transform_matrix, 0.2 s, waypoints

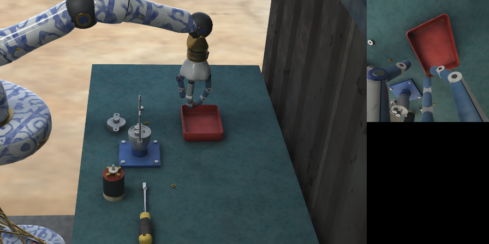R 590 308 115, -1 0 -100, 89 -46 -1, 36, tips 0 -48 147, 14 6 149, -14 7 149. Base. Camera 1089 -1169 1113, -28 77 -57, 93 36 4
matrix: 0.455 0.890 -0.013 0.590 0.890 -0.455 -0.004 0.308 -0.010 -0.010 -1.000 0.115; gripper: 0.036; thumb: 0.000 -0.048 0.147; index: 0.014 0.006 0.149; middle: -0.014 0.007 0.149
base: 0.000 0.000 0.000

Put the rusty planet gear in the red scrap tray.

matrix: 0.582 0.813 0.004 0.601 0.813 -0.582 0.000 0.329 0.002 0.003 -1.000 0.079; gripper: 0.022; index: 0.008 0.005 0.146; middle: -0.009 0.006 0.147
